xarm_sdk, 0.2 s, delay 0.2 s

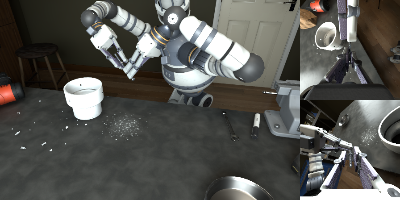R 430 149 162, -11 86 -49, 67 -30 -67, 20. L 419 205 141, 47 -40 -79, -88 -31 -36, 5. Camera 738 812 460, -46 -70 -54, -84 55 0
right.set_servo_cartesian([430.1, 149.1, 161.9, -126.2, -33.2, 28.9])
right.set_gripper_position(142)
left.set_servo_cartesian([419.1, 204.9, 140.6, -155.2, -30.0, -83.3])
left.set_gripper_position(35)

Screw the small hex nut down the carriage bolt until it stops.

right.set_servo_cartesian([430.1, 149.0, 160.9, -169.0, -59.6, 84.0])
left.set_servo_cartesian([419.1, 204.8, 140.8, -155.2, -30.0, -83.3])
left.set_gripper_position(0)
